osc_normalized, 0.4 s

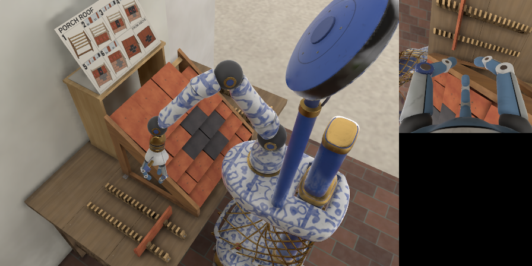R 409 306 970, -4 27 -96, 96 -27 -12, 40, tips 0 -28 147, 24 14 147, -24 14 147. Base. Camera -151 847 2173, 34 -53 -78, -85 -53 -1

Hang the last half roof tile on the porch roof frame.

[-0.130, 0.457, -0.355, -0.199, -0.054, 0.189, 0.43, 0.000, 0.000, 0.000, 0.000, 0.000, 0.000, 0.000, 0.000, 0.000, 0.000, 0.000, 0.000]
